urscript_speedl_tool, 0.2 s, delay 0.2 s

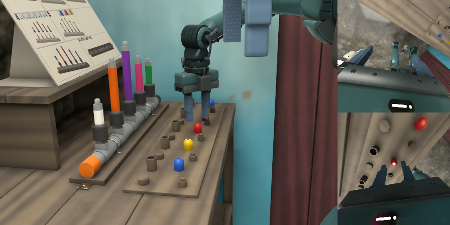R 65 307 967, 0 100 0, 87 0 50, 40. L 77 43 407, 0 100 0, -2 0 100, 110. Base. Camera 365, -1 29 96, 100 4 0

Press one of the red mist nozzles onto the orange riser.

speedl(in_tool([-0.001, 0.001, 0.003, 0.00, 0.00, 0.00]), a=5) # right
rq_move(163) # right
speedl(in_tool([0.000, 0.000, 0.000, 0.00, 0.00, 0.00]), a=5) # left
rq_move(0) # left
set_base([0.000, 0.000, 0.00])
